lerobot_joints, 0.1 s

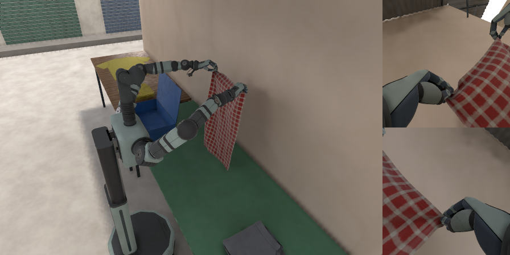R joints 149 33 46 88 14 16 -43, 669 -149 670, 80 20 -57, 55 15 82, 0, tips 12 44 101, 14 49 106, 2 45 105, -10 41 102. L joints 146 34 34 76 -15 -8 -43, 671 152 669, 67 -47 -57, -47 33 -82, 0, tips 11 -44 101, 18 -45 105, 2 -47 105, -11 -41 102. Torso joints 839. Base. Camera -157 -1123 1330, 37 71 -59, 89 -45 2
{"right_j1.pos": 149.0, "right_j2.pos": 32.5, "right_j3.pos": 45.7, "right_j4.pos": 87.8, "right_j5.pos": 14.1, "right_j6.pos": 16.3, "right_j7.pos": -42.6, "right_grip.pos": 0, "right_thumb_x.pos": 12.5, "right_thumb_y.pos": 43.6, "right_thumb_z.pos": 101.0, "right_index_x.pos": 14.5, "right_index_y.pos": 49.1, "right_index_z.pos": 105.9, "right_middle_x.pos": 2.4, "right_middle_y.pos": 45.5, "right_middle_z.pos": 104.7, "right_ring_x.pos": -10.3, "right_ring_y.pos": 41.3, "right_ring_z.pos": 102.3, "left_j1.pos": 145.6, "left_j2.pos": 33.5, "left_j3.pos": 34.2, "left_j4.pos": 75.7, "left_j5.pos": -14.6, "left_j6.pos": -8.3, "left_j7.pos": -43.1, "left_grip.pos": 0, "left_thumb_x.pos": 11.2, "left_thumb_y.pos": -44.3, "left_thumb_z.pos": 100.8, "left_index_x.pos": 17.5, "left_index_y.pos": -45.3, "left_index_z.pos": 105.0, "left_middle_x.pos": 2.5, "left_middle_y.pos": -47.2, "left_middle_z.pos": 104.7, "left_ring_x.pos": -10.6, "left_ring_y.pos": -40.9, "left_ring_z.pos": 102.5, "t1.pos": 838.7, "forward.pos": 0.0, "left.pos": 0.0, "turn_left.pos": 0.0}

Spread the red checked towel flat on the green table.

{"right_j1.pos": 147.6, "right_j2.pos": 31.3, "right_j3.pos": 45.5, "right_j4.pos": 85.9, "right_j5.pos": 13.1, "right_j6.pos": 17.5, "right_j7.pos": -42.9, "right_grip.pos": 0, "right_thumb_x.pos": 15.9, "right_thumb_y.pos": 60.6, "right_thumb_z.pos": 90.8, "right_index_x.pos": 16.7, "right_index_y.pos": 29.5, "right_index_z.pos": 97.5, "right_middle_x.pos": 3.5, "right_middle_y.pos": 38.6, "right_middle_z.pos": 101.1, "right_ring_x.pos": -10.4, "right_ring_y.pos": 41.2, "right_ring_z.pos": 102.3, "left_j1.pos": 144.2, "left_j2.pos": 32.5, "left_j3.pos": 34.5, "left_j4.pos": 74.3, "left_j5.pos": -14.8, "left_j6.pos": -6.2, "left_j7.pos": -43.1, "left_grip.pos": 0, "left_thumb_x.pos": 15.9, "left_thumb_y.pos": -61.9, "left_thumb_z.pos": 90.7, "left_index_x.pos": 16.5, "left_index_y.pos": -29.4, "left_index_z.pos": 97.1, "left_middle_x.pos": 4.2, "left_middle_y.pos": -39.6, "left_middle_z.pos": 100.9, "left_ring_x.pos": -10.6, "left_ring_y.pos": -40.8, "left_ring_z.pos": 102.5, "t1.pos": 838.6, "forward.pos": 0.1, "left.pos": 0.0, "turn_left.pos": 0.0}
